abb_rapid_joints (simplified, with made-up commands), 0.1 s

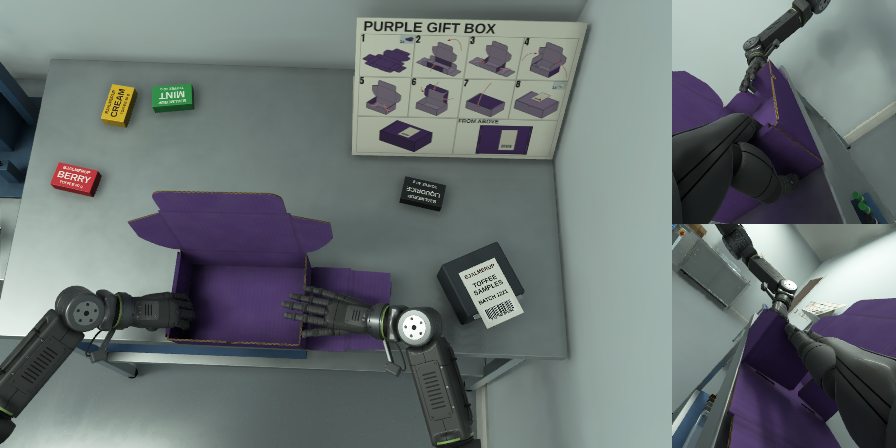R joints 55 39 -46 69 120 -68 -71, 591 -149 889, 9 49 -86, 15 85 50, 25, tips 47 87 63, 23 121 80, 4 129 85, -15 119 86, -33 103 71. L joints 73 41 -76 75 121 -58 -64, 581 120 870, 6 -24 -97, -12 96 -25, 7, tips 11 -29 103, 17 -47 104, 3 -50 105, -10 -52 102, -24 -59 91. Torso joints 637. Base. Camera 325 -181 2160, 34 1 -94, 5 -100 1
T_ROB_R: MoveAbsJ [55.4,38.8,-46.4,69.1,119.6,-67.9,-71.2], v10, fine, tool0;
T_ROB_R: g_MoveTo 25.4;
T_ROB_R: Set_thumb [47.2,87.0,62.8];
T_ROB_R: Set_index [22.8,121.0,80.5];
T_ROB_R: Set_middle [4.0,129.1,85.4];
T_ROB_R: Set_ring [-15.0,118.6,85.8];
T_ROB_R: Set_little [-33.3,103.5,71.3];
T_ROB_L: MoveAbsJ [72.8,41.2,-76.3,75.1,120.9,-58.0,-64.1], v10, fine, tool0;
T_ROB_L: g_MoveTo 6.9;
T_ROB_L: Set_thumb [11.3,-29.0,103.2];
T_ROB_L: Set_index [17.3,-47.4,104.4];
T_ROB_L: Set_middle [2.9,-49.6,104.8];
T_ROB_L: Set_ring [-10.5,-52.1,101.8];
T_ROB_L: Set_little [-23.7,-58.7,91.3];
Set_torso [637.1];
Set_base [0.0,0.0,0.0];

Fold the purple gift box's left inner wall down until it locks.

T_ROB_R: MoveAbsJ [55.4,38.9,-46.5,69.4,119.5,-67.7,-70.9], v20, fine, tool0;
T_ROB_R: g_MoveTo 25.6;
T_ROB_R: Set_thumb [46.4,87.2,61.9];
T_ROB_R: Set_index [22.9,120.7,81.1];
T_ROB_R: Set_middle [4.0,129.2,85.2];
T_ROB_R: Set_ring [-15.3,120.4,83.0];
T_ROB_R: Set_little [-33.2,102.5,72.3];
T_ROB_L: MoveAbsJ [73.4,41.3,-76.5,75.2,120.8,-58.7,-62.4], v30, fine, tool0;
T_ROB_L: g_MoveTo 8.9;
T_ROB_L: Set_thumb [11.3,-28.0,103.2];
T_ROB_L: Set_index [17.3,-49.4,104.4];
T_ROB_L: Set_middle [2.9,-51.6,104.8];
T_ROB_L: Set_ring [-10.5,-55.1,101.8];
T_ROB_L: Set_little [-23.7,-60.7,91.3];
